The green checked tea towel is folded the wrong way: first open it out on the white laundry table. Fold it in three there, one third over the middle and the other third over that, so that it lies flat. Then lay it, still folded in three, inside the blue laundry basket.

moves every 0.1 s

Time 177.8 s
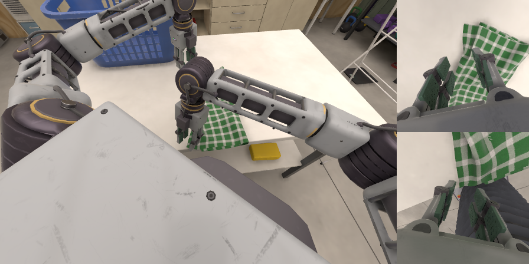C558 R491617314489598484583500444037e586568275 L486601397499599510572493569045e401564342

L515494496502499500500e514505508
L514494496502499500500e512504507
L512495496502499500500e511504506
L511495496e511502506
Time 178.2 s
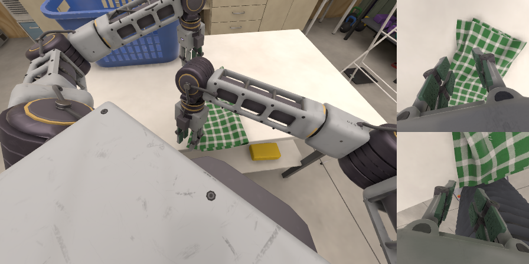C558 R491617314489598484583500444037e585568275 L492599396498599513571492570045e405566345

L509494497501499500500e509501505
L508495497e509501505
L507496498502500501500e507501504
L505496498
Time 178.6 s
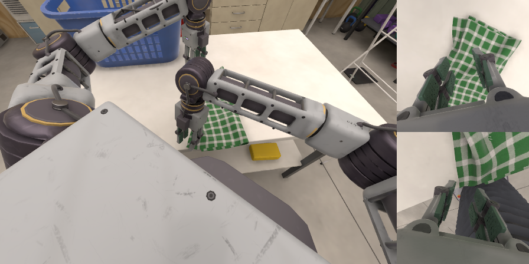C558 R491617314489598484583500444037e585568275 L495598395498599514571491570045e408566347

L504497497501500500500
hold
L501498499
hold
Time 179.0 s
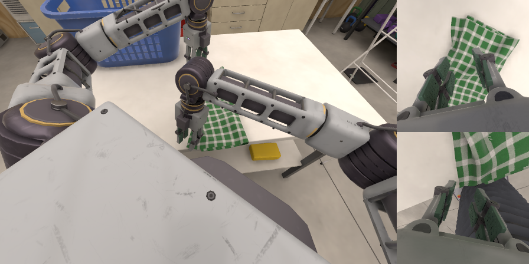C558 R491617314489598484583500444037e585568275 L496598395498599515571491570045e408566347

hold
L500498498
L499499499
L495504504500498501500
L490511510499497502500
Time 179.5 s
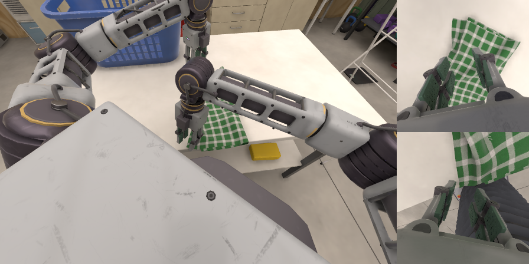C558 R491617314489598484583500444037e585568275 L496598396497599515570491571045e408566347

L486517514499496503500
L483519517499496503500
L481520519499495503500
L481521519499495503500
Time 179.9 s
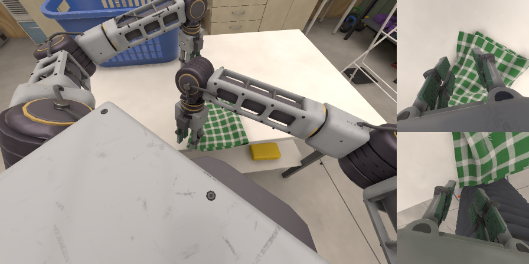C558 R491617314489598484583500444037e585568275 L488608404492599512565496576045e407567346

L481521519500495503500
L483519518500495503497
L485516515500496503497
L489511510500497502500
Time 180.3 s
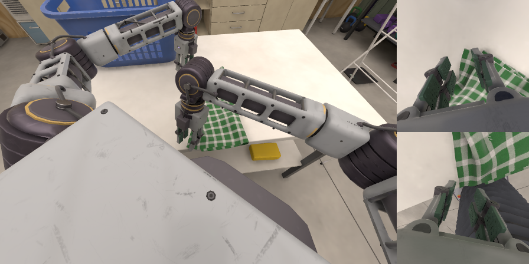C558 R491617314489598484583500444037e586568275 L481616412487599510560500580042e407569346

L494505504500499501500
hold
L501498499
hold
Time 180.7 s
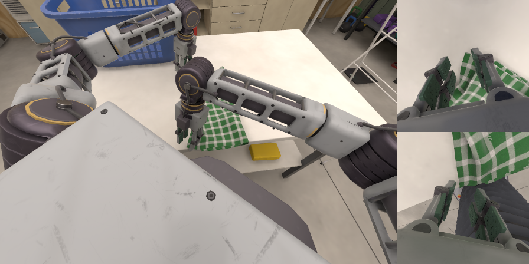C558 R491617314489598484583500444037e586568275 L480617413486599510560500580042e408569346

R500499499500499500500 L501499499500500500496
R500500499500495500500 L500506501
R501501499500490500500 L501514502
R501503500500485500500 L501517502
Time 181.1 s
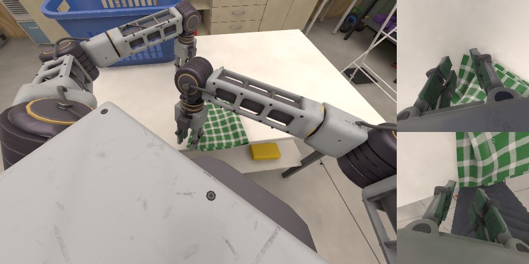C558 R491618314491598483588500452037e585568276 L480622414486599510560500580038e408570346

R501505501501482500497 L501515500501500500500
R501506501501480500500 L500508499
R501507500500481500500 L500502498
R501511499500486500500
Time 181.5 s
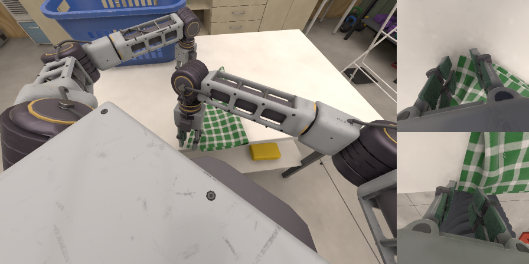C558 R491621315495598481597500475034e582568277 L480625414486598511560500580038e408571346

R501514499500493500500
R501511499
hold
hold
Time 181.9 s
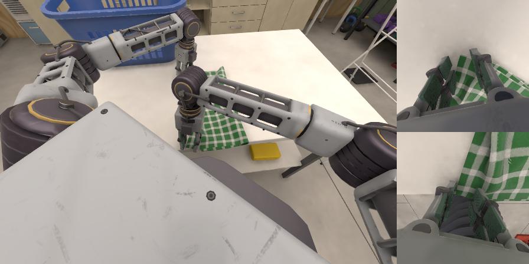C558 R492625315497598481598500481034e581569277 L480625414486598511560500580038e408571346

hold
R500499498 L500499499
R500502498 L500501499
R500504499 L500503499
R500504499 L500504498
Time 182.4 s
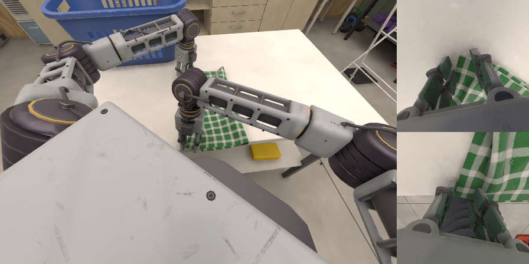C558 R492627315496598481598500481034e581569277 L480627414486598511560500580038e408572346

R500504499 L500504498
R500505498 L500504498
R500497499 L500498499
hold
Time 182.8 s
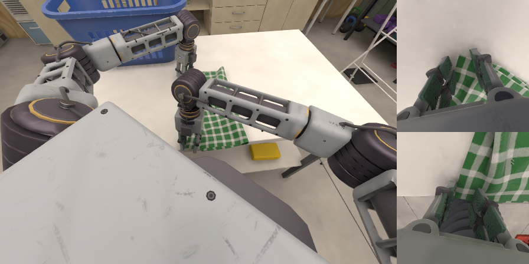C558 R492627316497598481598500481034e581570277 L480627414487598511560499580038e408572346

hold
hold
L500498498
hold
R500499498
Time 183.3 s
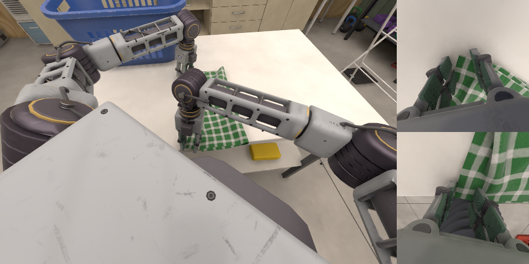C558 R492627316496598481598500481034e581570277 L480627414486598511560500580038e408572346

R500500498 L500500499
R501501498
R501502499 L500501498
R500502499
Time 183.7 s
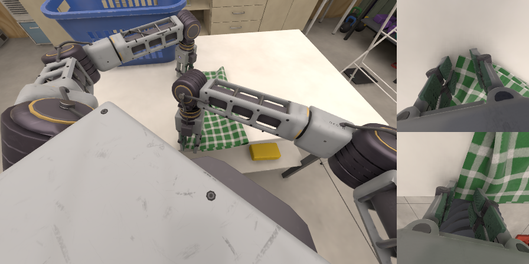C558 R492627316497598481598500481034e581570277 L480627414487598511560499580038e408572346

R500502499
R500502499500500500490 L500501499500500501490
R501502500500500500490 L500501498500500501490
R501501500500500501490 L500501498499500501490
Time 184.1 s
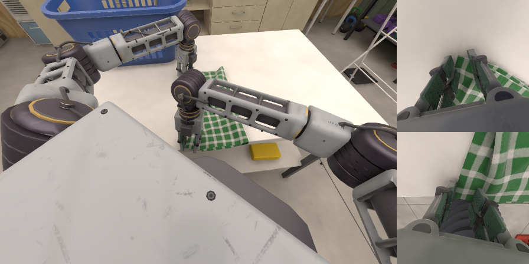C558 R492628316497598481598499481034e581570277 L481627414486598511560499580028e408572346

R501501501 L500502497499500501490
L501502498500500501490
R500502499 L500501498500500501490
R499501498500499500490 L499501498499500500491
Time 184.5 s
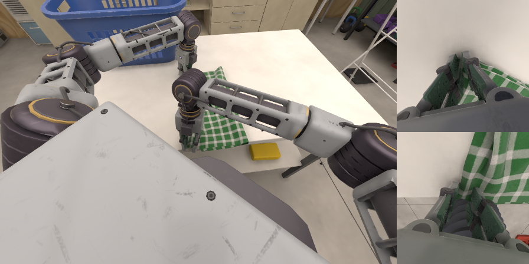C558 R492627316497598481598500481022e581570277 L481627414486598511559499580007e409572346

R499501497500499500490 L498501499499500500495
R500501497500500501492
R500501498500500501493
hold
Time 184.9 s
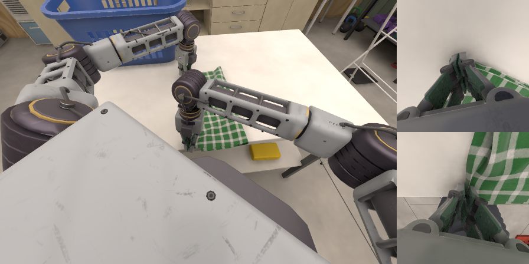C558 R492628316497598481598500482006e581570277 L480628414486599510559500580000e409572346

R500500499500500500495
hold
hold
L500497499500500500512
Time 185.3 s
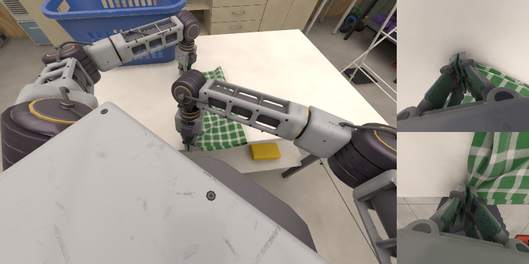C558 R492628316497598481598499482002e581570277 L480628414486599510559500580000e409572346

L500493498
L500488497501500501528
L501486495
L502487494500501500524
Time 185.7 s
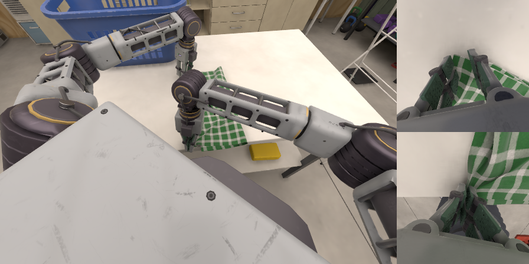C558 R492628316497598481598499482002e581570277 L481624413486598511560500580032e408571346

L503489494
L502490495500500500500
hold
L501496498
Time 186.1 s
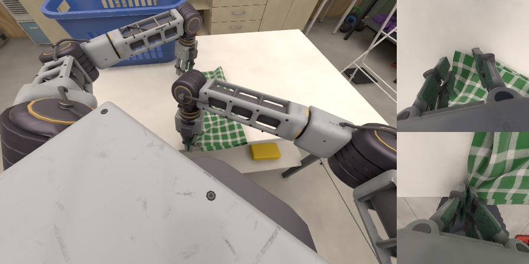C558 R492628316497598481598499482002e581570277 L481621411486598511560500580045e408571346

hold
hold
L498498499500496500500
L495498500500491500500
L493500501500487500500
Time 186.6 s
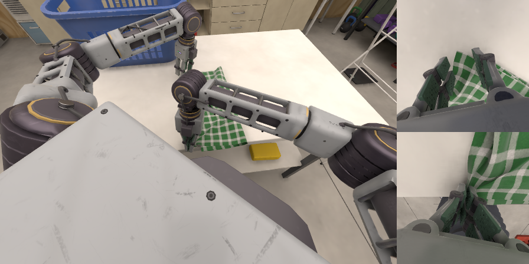C558 R492628316497598481598499482002e581570277 L480621412485598509553500585045e408571346

L492502502500485500500
L494508501500489500500
L497512500
L500510498
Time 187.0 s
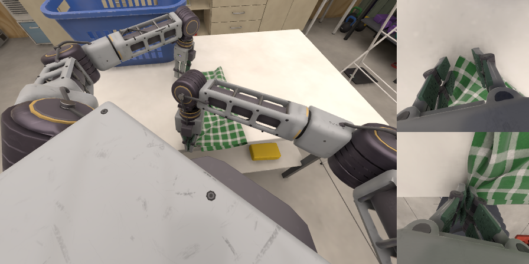C558 R492628316497598481598499482002e581570277 L478625413484598507542500591045e408572345

hold
hold
hold
L500499499
L500501499
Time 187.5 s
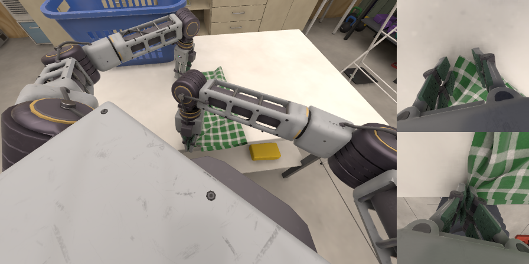C558 R492628316497598481598499482002e581570277 L478626413484598507542500591045e408572345

L500504499
L500504499
L500504499
R500499499 L500498499
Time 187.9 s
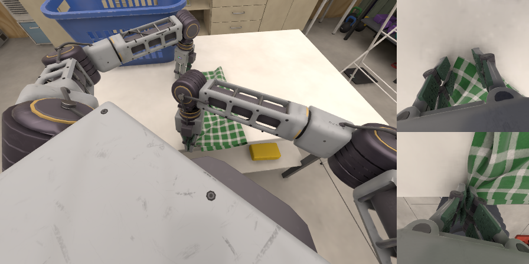C558 R492628316497598481598499482002e581570277 L478627413485599508542499591045e408573345

hold
hold
hold
hold
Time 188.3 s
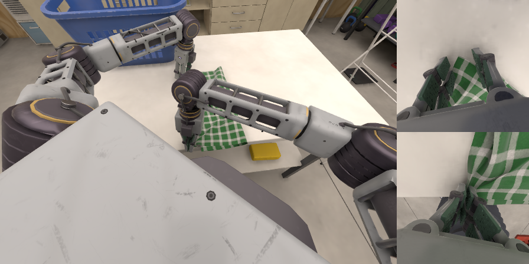C558 R492628316497598481598499482002e581570277 L478627413484599507542500591045e408573345

hold
L499499498
L499500498
hold
L500501499
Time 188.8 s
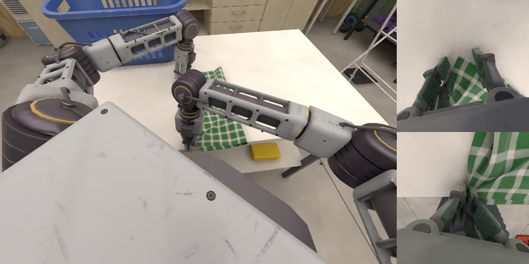C558 R492628316497598481598499482002e581570277 L478627413485599508542500591045e408573345

L500501499500500501490
L500501498500500501490
L501501498500500501490
L501502497499500500490
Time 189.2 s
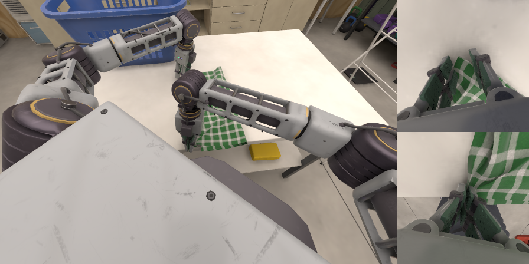C558 R492628316497598481598499482002e581570277 L479627413484598508542499591033e408573345

L501501497499500500490
L499501498499500501490
L499502499500500501490
L498501499500500501491
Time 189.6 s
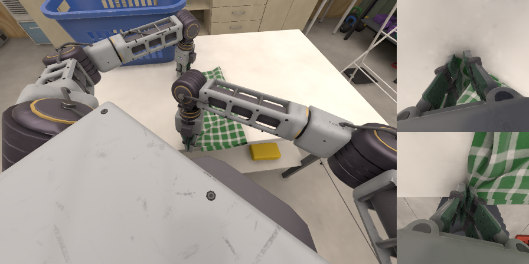C558 R492628316497598481598499482002e581570277 L479627413485599508542500591015e408573345

L498501498500500501492
hold
L500500498500500500495
hold
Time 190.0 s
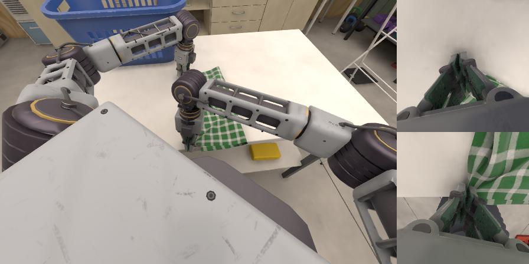C558 R492628316497598481598499482002e581570277 L478628413485599508542500591002e408573345

hold
L499500499
R502494499 L501496499
R506486499 L504488500
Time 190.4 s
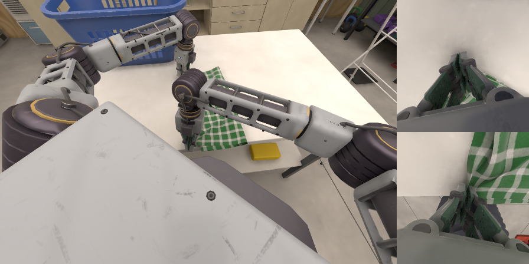C558 R492626316497598481598500482002e581569277 L479627413484599507542500591002e408573345

R509478500 L508479501
R512475500 L511474501
R515474500501500502500 L514473501
R520475501502501505500 L517474502501500501500
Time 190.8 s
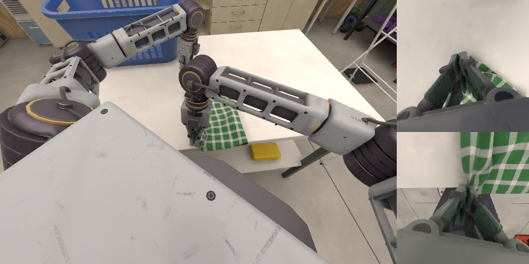C558 R498617316495598483598502481002e586566276 L483617414484598508542500591002e412573347

R524476501503501507500 L522475503502500501500
R527478502504501508500 L524476503503500501500
R528478502504501508500 L524477503503501500500
R527478502504501508500 L524477502503501500500
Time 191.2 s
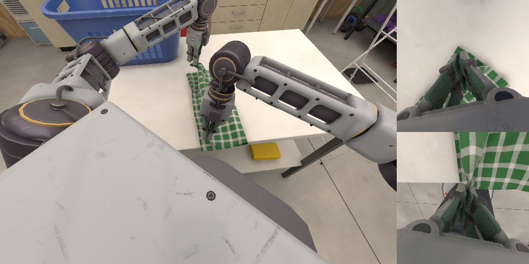C558 R508608318483598488597514480002e599565269 L493608416484598511543497590002e421573351

R525479501503500508500 L523478502503500500500
R522482501503500507500 L520480502503500501500
R517487501502501505500 L514485501
R508493500 L507492500501500500500
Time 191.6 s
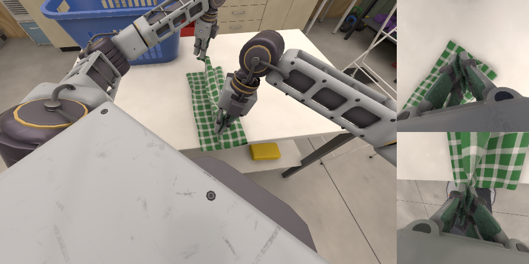C558 R516601319475596492595523480002e608565263 L500601417483597514543495590002e429572354

hold
L499499499
hold
hold
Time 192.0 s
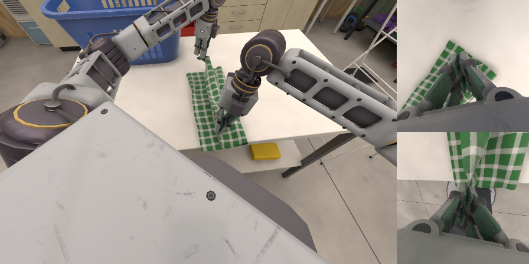C558 R516601319475596492595523480002e609565262 L500602417483598514542494590002e429572354

hold
hold
R500499498
hold
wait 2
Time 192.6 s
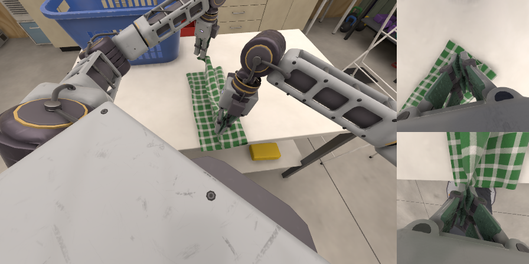C558 R516601319475596492595523480002e609565262 L500601417483598514542494590002e429572354

R512492500501500503500 L511491500502500498500
R524486501502500506500 L522485501503500497500
R535480503502501509500 L531479502505501496500e522494506
R539479503501501510500 L535477503506501495500e524493506
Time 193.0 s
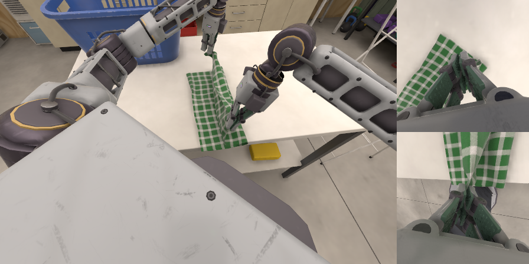C558 R527596320466594494593532480002e615566256 L509596418487597519543488590002e434571356

R541478504502500510500 L537476504506501494500e525494505
R541481504502500510500 L538479504506501493500e527497504
R542484504501501509500 L539483505507502492500e525497503
R544488504501501508500 L540487505507503491500
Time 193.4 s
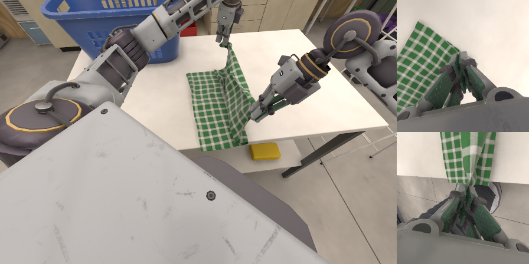C558 R544588323453588496587545480002e624568246 L525588421498596527543476587002e444569358

R545492505501500507500 L542492504507503491500
R545496505501500507500 L543495504508504490500
R546498505501500507500 L544498504509504489500
R546501504501501506500 L543500504509504489500
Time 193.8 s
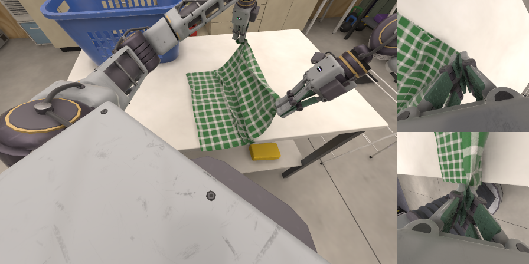C558 R563587325444583497582554481002e628570237 L543587424512592537543462582002e452570358

R545502504501501505500 L543502504509504489500
R544502504501500505500 L542503504508505489500
R542503504501500504500 L540504504508504490500e517504498
R540505504501500503500 L540505504508504490500
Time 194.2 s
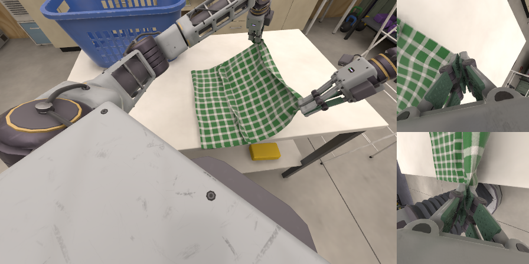C558 R581589328439579498578560481002e630571232 L560589426526585546541447574002e458572357

R538506504501501502500 L537506504507504491500
R537507504501501501500 L536508503507504491500
R535508503501501501500 L534509503507503492500
R533508503 L533510503506503492500
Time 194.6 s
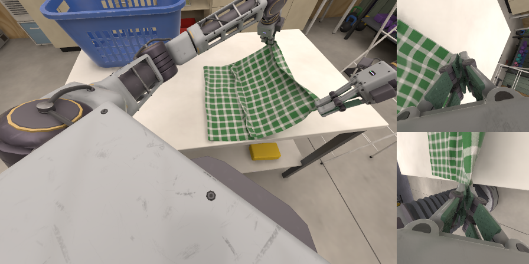C558 R596592330437577500576562481002e631571231 L575593428538577552538436567002e465575355

R532509503501500500500 L532509504506503492500
R531509503502500500500 L531510504506503493500
R532509503 L531510503506503493500
R532508503 L531510503506503493500
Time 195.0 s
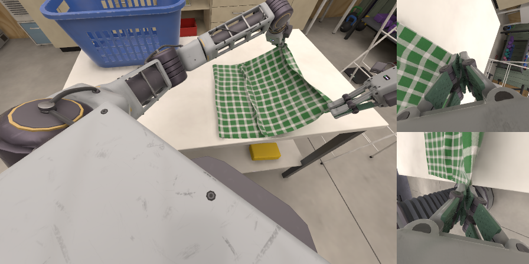C558 R610596332436577501576563482002e631570232 L589597431548568555534428560002e473578353

R532509503501501499500 L531510503507503492500
R531509503502501499500 L531510503506502492500e522501491
R527507503 L527509503506502493500
R522505502501500500500 L521505503505502495500
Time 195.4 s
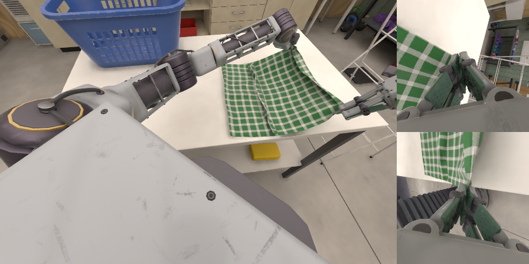C558 R622600334436577503576563483002e629569235 L601601432555559559528420553002e480579349

R512502500 L510504501
L503500499
R498498499
hold
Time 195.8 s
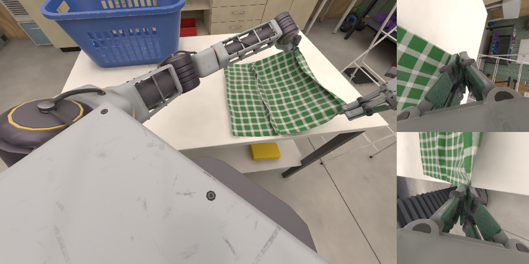C558 R625601334437577503576563483002e629568236 L604602433557557559528419552002e483579348

hold
hold
R498498500 L498500500
R497498500
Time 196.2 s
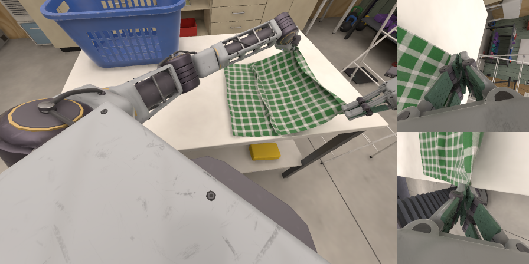C558 R625601334437577503576563483002e629568237 L603603433557557559528419552002e483579348

L497499500500500499500
hold
hold
hold
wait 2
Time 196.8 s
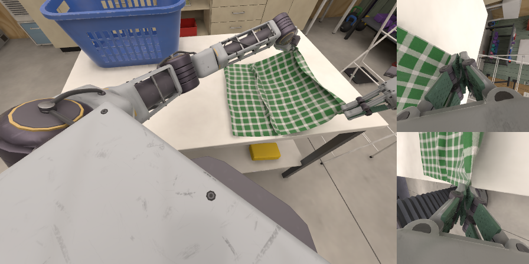C558 R624601335437577503576563483002e629568237 L603603433557557559527419552002e482580348

R490494499499501499500 L494493499498499504500
R481489499498501498500 L488487499495499508500
R471483498498500496500 L482481498491499512500
R465480498497501496500 L477478499489498516500
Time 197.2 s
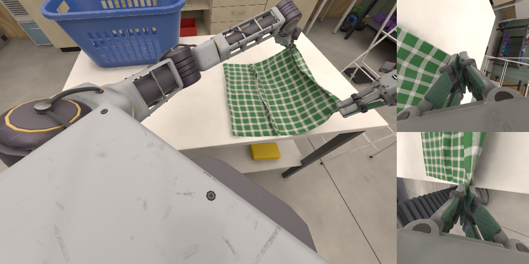C558 R618598334439579502578560481002e629568235 L599599433550566556534426558002e483575350

R462479498496501496500 L475476498488498517500
R461480498496501495500 L474477498487498518500
R458483498495501494500 L472482498487498518500
R456487499495501492500 L470486498488497517500
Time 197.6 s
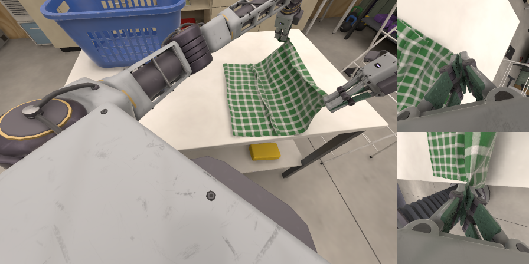C558 R599590333447585497582551475002e630565236 L587590433528587541549450571002e491562349

R453492499495501491500 L466491498489497516500
R454495500496501490500 L465495498490497515500
R461500500496501491500 L469498498492497512500
R468501500497501492500 L474500498494497510500
